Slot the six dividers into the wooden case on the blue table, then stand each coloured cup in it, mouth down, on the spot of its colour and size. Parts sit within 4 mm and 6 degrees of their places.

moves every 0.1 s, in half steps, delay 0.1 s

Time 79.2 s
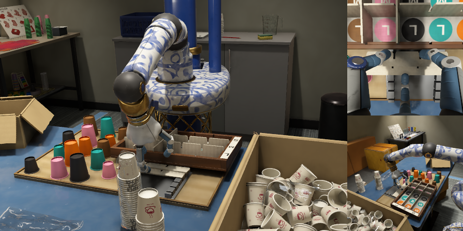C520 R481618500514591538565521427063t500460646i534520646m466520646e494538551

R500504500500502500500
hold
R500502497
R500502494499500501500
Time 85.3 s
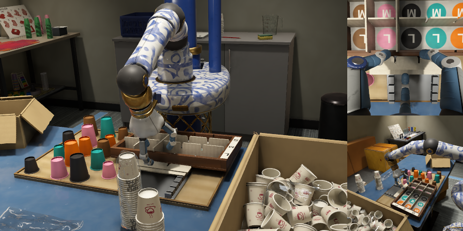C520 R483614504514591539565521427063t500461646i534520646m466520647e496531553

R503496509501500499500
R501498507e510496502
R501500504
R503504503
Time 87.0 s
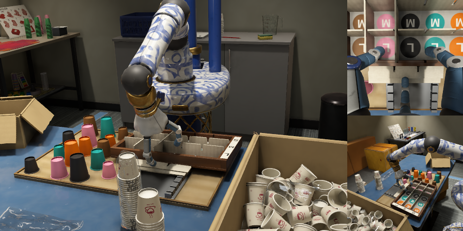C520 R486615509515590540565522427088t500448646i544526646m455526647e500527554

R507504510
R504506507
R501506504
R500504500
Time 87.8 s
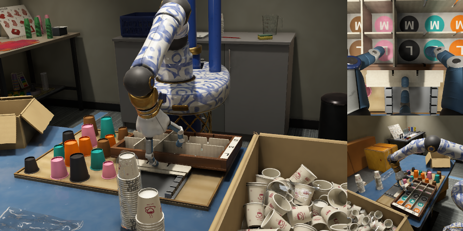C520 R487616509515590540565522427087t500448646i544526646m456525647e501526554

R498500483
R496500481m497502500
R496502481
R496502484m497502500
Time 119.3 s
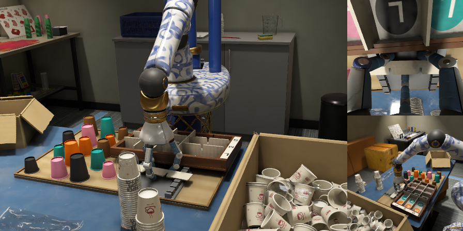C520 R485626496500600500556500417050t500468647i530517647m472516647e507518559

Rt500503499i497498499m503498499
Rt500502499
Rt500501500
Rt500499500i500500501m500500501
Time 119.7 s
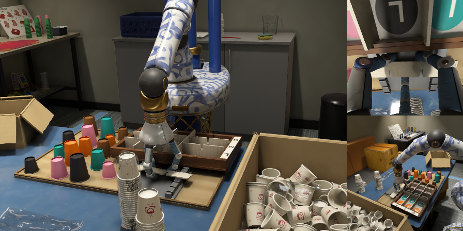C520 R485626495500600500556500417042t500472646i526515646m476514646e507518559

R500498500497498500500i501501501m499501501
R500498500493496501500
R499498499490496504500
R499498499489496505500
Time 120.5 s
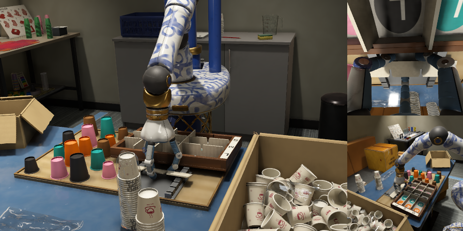C520 R485626495496599489560493420045t500470646i527516646m474515646e509513562

Ri498499499m502499499
R499500501t500502499i497498499m503499499
Rt500502500
Rt500501500i499500500m501500500
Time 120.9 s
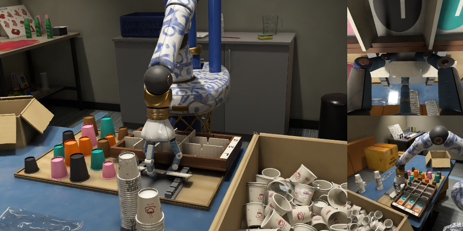C520 R485626494495599488560493420042t500471646i526515646m475514646e509513562

Rt500496501i503502501m497502501
Rt500492501i506504501m493504501
Rt500492501i507504501m492504501
Rt500493500
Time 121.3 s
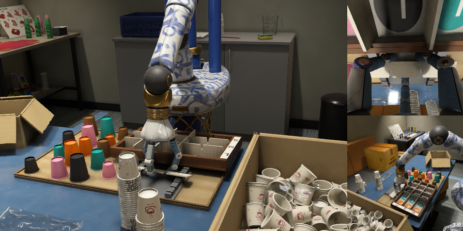C520 R485626494495599488560493420048t500468646i528516646m473516646e509513562

Rt500494500
hold
Rt500498500
Ri502501500
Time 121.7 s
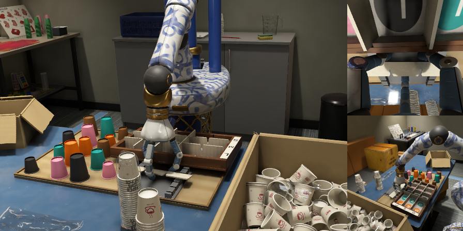C520 R485626494495599488560493420058t500462646i531518646m468518647e509513562

Rt500501500
Ri503501501
hold
hold
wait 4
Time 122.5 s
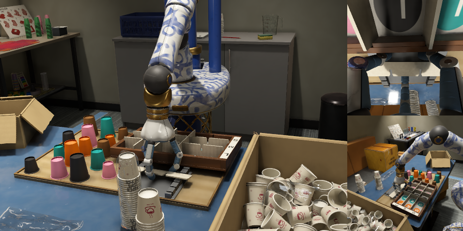C520 R485625494495599488560493420058t500463646i532518647m468518647e509513562

hold
Ri503501500
hold
Rt500502500i499499500m502499500
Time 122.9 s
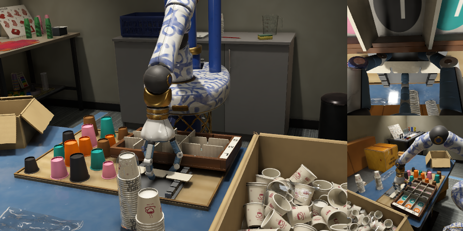C520 R485626494495599488560493420058t500463646i532519646m468518647e509513562

Rt500504500i496498500m505497500
Rt500505500
Rt500504500i496498500
Rt500501500i499499500
Rt500501499i497498499m504498498
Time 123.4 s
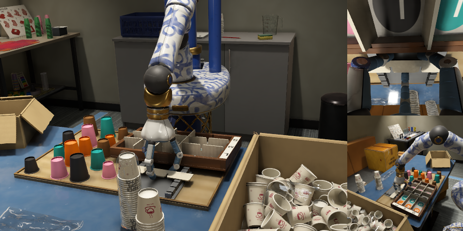C520 R485626495495599488560493420051t500467646i530518647m472516647e509513562

hold
Rt500503499i496497499m505497498
Rt500503500
Ri496499500
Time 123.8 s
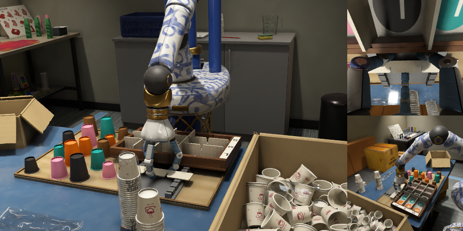C520 R485626494495599488560493420049t500467646i529516646m473516646e509513562

hold
Rt500503499i496500499m505496499
Rt500505499i493498498m509494498
Ri492497498
Rt500505499m510494497
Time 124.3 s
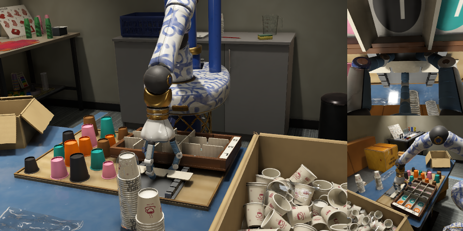C520 R485626494495599488560493420046t500469646i528515646m473515646e509513562

Rt500505499i494497499m507496498
Rt500505499i496497499
Ri496497499m504498499
Rt500500501i500500501m501500501
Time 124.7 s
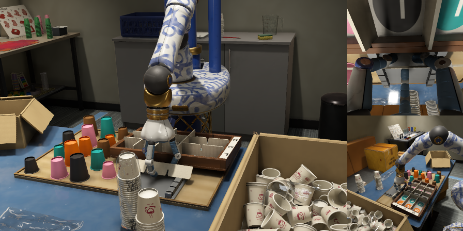C520 R485626494495599488560493420029t500476645i520512644m482510644e509513562

R501496501496498501500i502501501m500500501
R501490504490498504500
R501488504486498505500t500496501i505503502m493505502
R501488504484498507500m493504502
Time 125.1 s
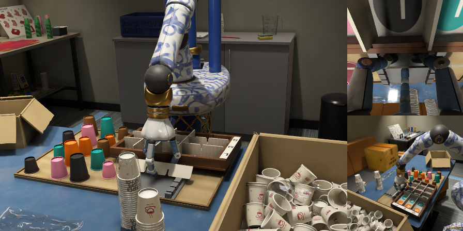C520 R485625495494599485561491421029t500476646i520512645m482510645e510511563

R500492506
R500496503496500501500m498501500
hold
hold
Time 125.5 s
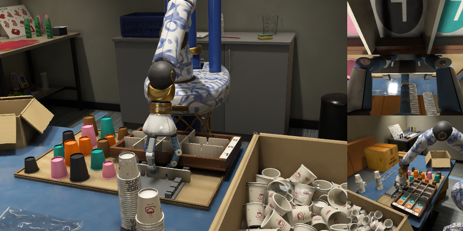C520 R485623495491597477562487423039t500472646i524514646m476514647e510507566

hold
R499498499503500500500
R499496496506500497500
R499496493510498496500
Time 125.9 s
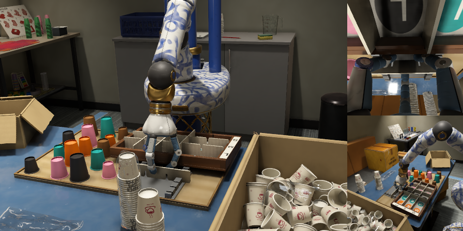C520 R485623495491597478562488422039t500472646i524514646m476514646e510507565

R496496493514498495500
R495496491516498493500
R496494490517500492500
R497494491519498494500
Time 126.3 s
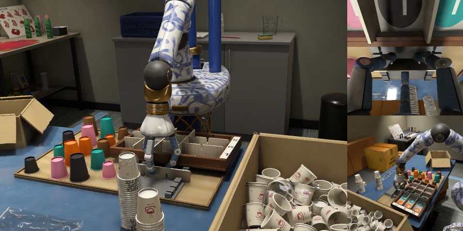C520 R484622494495599487562493422039t500472646i524514646m476514646e508511563

R497496491517498495500
R497496494511498495500
R497496497507500496500
R499496499
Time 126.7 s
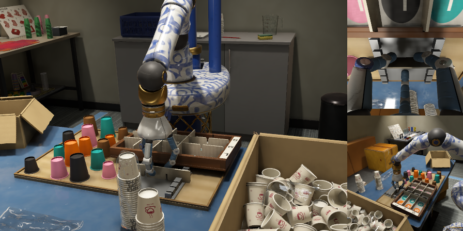C520 R484621492500600499563499422039t500472646i524514646m476514646e505517559

hold
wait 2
Rt500504500i496497500m504498500
hold
Rt500504500m504498500
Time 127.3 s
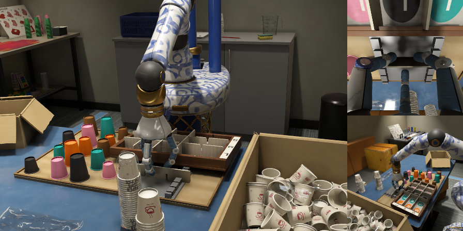C520 R484621492500600500563500422038t500473646i523514647m476514646e505517559

Rt500504500i496498500m504498500
Rt500504500i496498500m504498500
Rt500504500i496498500m504498500
Rt500504500i496498500m504498500
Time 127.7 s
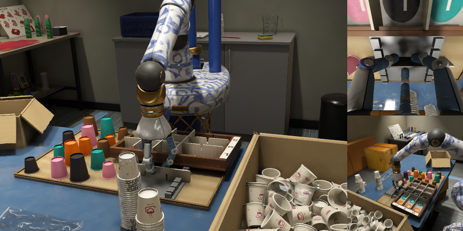C520 R484621492500600500563500422027t500478646i519511647m481511646e505517559

Rt500504500i496498500m504497500
Rt500504500i496498500m504497500
Rt500504500i496497500m504497500
Rt500504500i496497500m504498500
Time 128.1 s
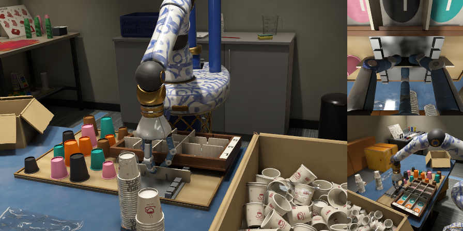C520 R484621492500600500563500422017t500483646i514508647m486508647e505517559

Rt500504500i496497500m504498500
Rt500504500i495498500m504498500
Rt500504500i495498500m504497500
Rt500504501i495497500m501500500
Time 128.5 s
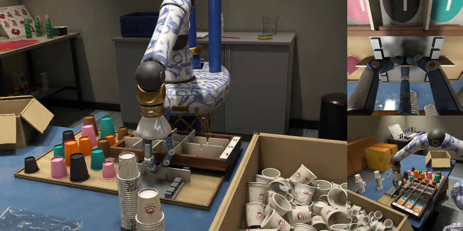C520 R484621492500600500563500422008t500488646i510505647m490506647e505517559

Rt500499500i494497499
Rt500502498i495498496m506497496
Rt500505496i492496494m510494494
Rt500508495i489495492m513492492
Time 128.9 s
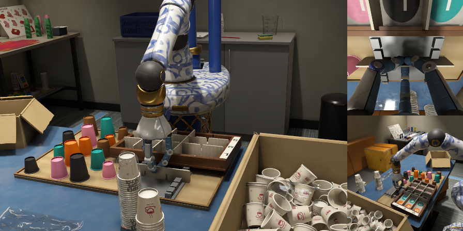C520 R484621492500600500563500422004t500489647i507503647m490506647e505517559

Rm512493493
Rt500507497i490496494
hold
hold
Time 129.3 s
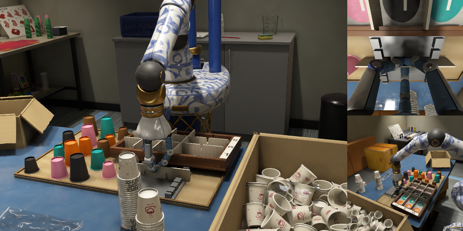C520 R484621492500600500563500422001t500491645i506502646m491505646e505517559

R500488500t500506497
R500474500
R503454503500506500500
R505442506500512500500
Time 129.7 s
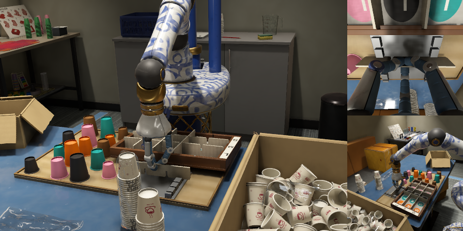C520 R484619492500600500563499422001t500491645i506502646m491505646e505516560

R512444510500522500500
R518456516500532500500
R523466519499538499500
R526474522499540499500
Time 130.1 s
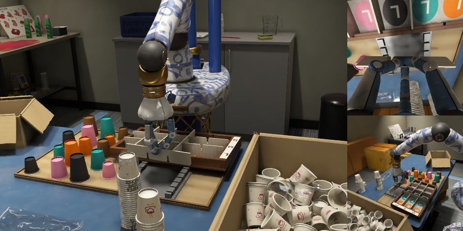C520 R486608494500600499550499414001t500491645i506502646m491505646e508509564

R528480524499538499500m513494493
R529484525499538499500e533480524
R529486525499538499500
R530490526500538500500
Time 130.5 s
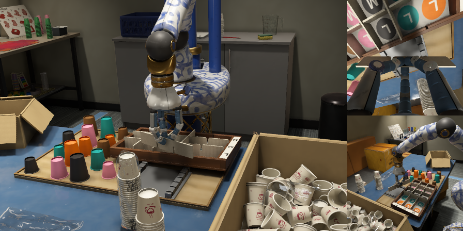C520 R492603499501600497524497403001t500491645i506502646m491505646e513503569

R530492526500538500500
R530494526499538499500
R530496526499538499500
R532498528500538497500
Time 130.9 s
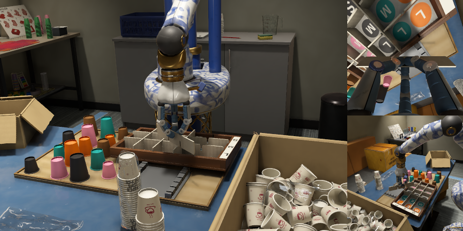C520 R498602505500600496496496400001t500491645i506502646m491505646e519499575

R533498527500538497500
R533498527499536499500i490497495
R532500528500538500500
R532500528500538500500
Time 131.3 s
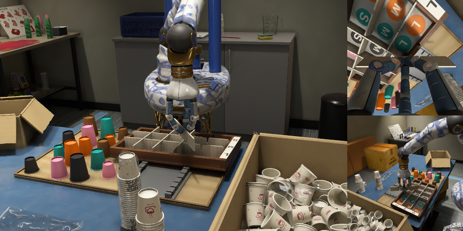C520 R505601510501600495469496405001t500491645i506502646m491505646e524497580

R530500526499538499500
R530502526499538499500e532494525
R530504526499538499500
R532508528500538500500
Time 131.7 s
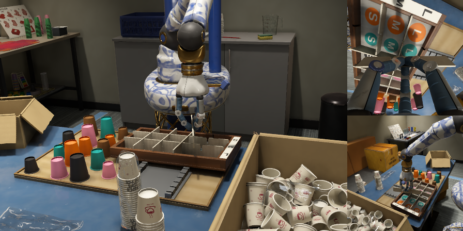C520 R511602516500600494444495417001t500491645i506502646m491505646e530495585

R532512528499534499500
R532516528499528499500
R525520521500520500500
R514520512500510500500
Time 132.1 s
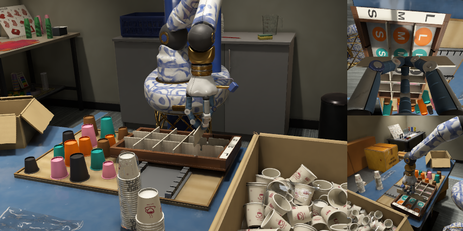C520 R518604522499600494425495434001t500491645i506502646m491505646e536494590

R505514506
hold
R500500500
hold
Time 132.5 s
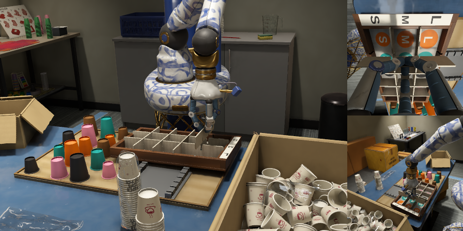C520 R520607524499600494422495437001t500491645i506502646m491505646e537495590

Ri489498494m513494493
hold
R500502500
R500506500500502503500
R497510500
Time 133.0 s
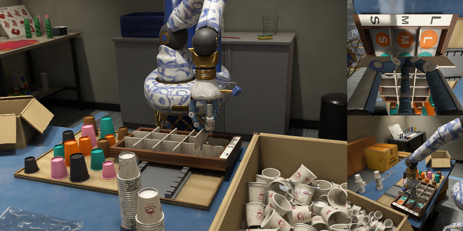C520 R520607523499600494422495437001t500491645i506503646m491505646e537495590

R497514500500502503500
R497516500500502503500
R500514500
hold
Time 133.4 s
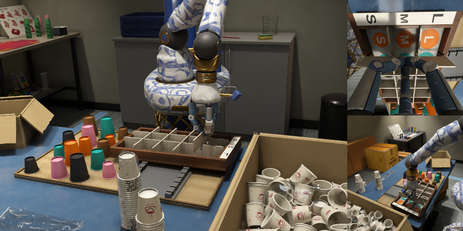C520 R519610523497600494421493439001t500491645i506503646m491505646e539497589

R500502500
hold
hold
hold
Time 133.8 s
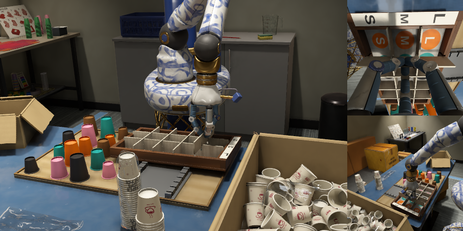C520 R520611523496600494421493439001t500491645i506503646m491505646e539498588

R500500500
R500504500503498500500
R500508500
R499510499500500500500
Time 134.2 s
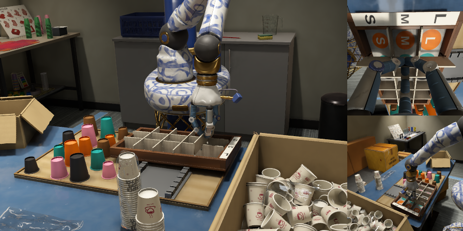C520 R520612523496600495422494438001t500491645i506503646m491505646e539498588

R499510499i490495494m512493493
R500510500
R500510500
R500510500
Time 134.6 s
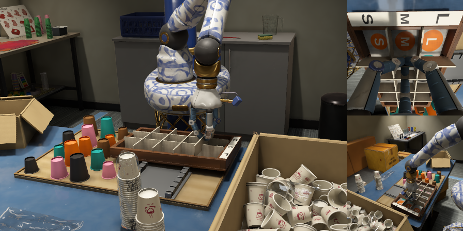C520 R520614523496600494422494438001t500491645i506502646m491505646e540499587

R500512497
R500512497
R499512499
R500510500
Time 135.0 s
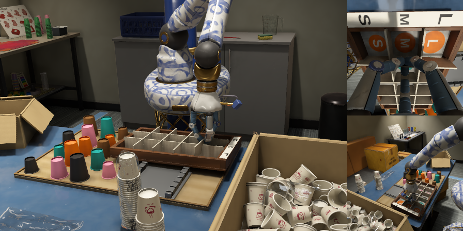C520 R520616523496600494422494438001t500491645i506502646m491505646e540500585

R500510500
R500508500
hold
hold
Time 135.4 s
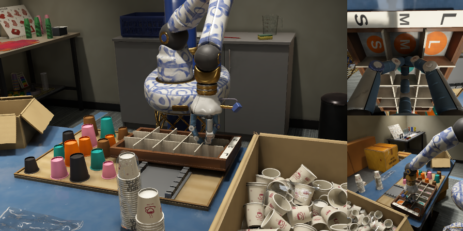C520 R519618523496600494422494438002t500491645i507502646m491505646e540501584

hold
Rt500503498i495498497m506497497
Rt500499500i499500500m501500500
Ri501500500m499500500
Rt500498500i501501500m499501500
Rt500498500i502501500m498501500
Rt500498500i502502500
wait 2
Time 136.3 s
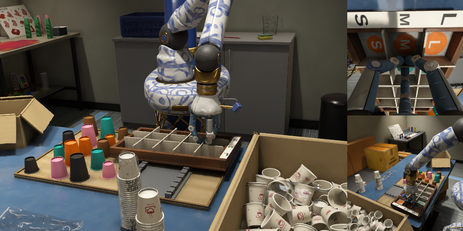C520 R520618523496600494422494438007t500488646i509503646m488506647e540501584

Ri503502500
Rt500499501i503503501
Rt500498501
hold
hold
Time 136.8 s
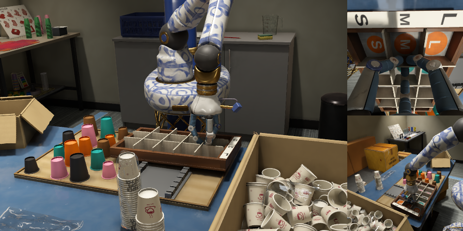C520 R520618523496600494422494438010t500487646i511505646m488507647e540501584

R500490500t500495500i507505500m495503499
R497476503t500489500i513509500m491506499
R483462508500498500500t500485500i516510500m486508500
R463454516501494501500t500486500m487508500e481470521
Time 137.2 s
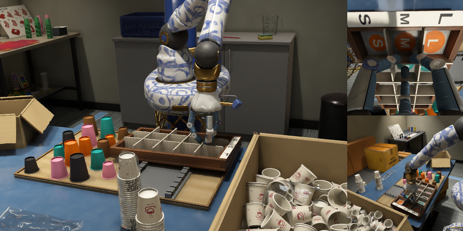C520 R519615523496600494422494438025t500479646i518511646m483510646e539500585

R434462523503484500500e464466514
R413476530503476500500i503501500e448468503
R399490532503472500500e438472495
R397496534503470500500e437478491
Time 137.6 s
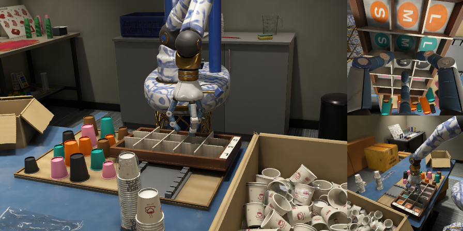C520 R505608528497600495430494428048t500468646i528516646m472516646e532493588

R397500534503468500500
R400502534504468499500
R400502534506468500500
R397502534504468502500
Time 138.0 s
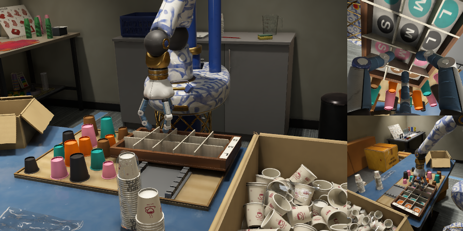C520 R483609536499600497449497414049t500468646i528516646m472516646e518489586

R397502534503468500500
R400502534503468500500
R397504534504468502500
R403510531503470500500e444512484
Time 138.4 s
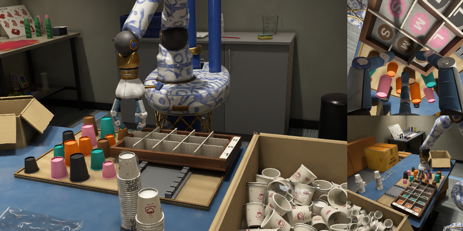C520 R462609542500600498470498405049t500468646i528516646m472516646e503488584

R411518528503478500500
R430524525501484501500
R457526516
R479522506
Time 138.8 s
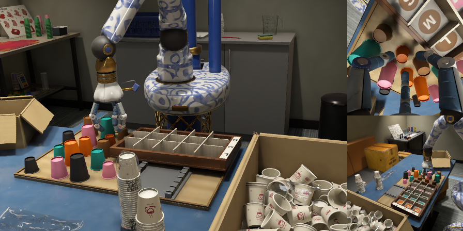C520 R445613548500600500485500401049t500468646i528516646m472516646e492491580

R493514501
R499504501500500500500
hold
hold
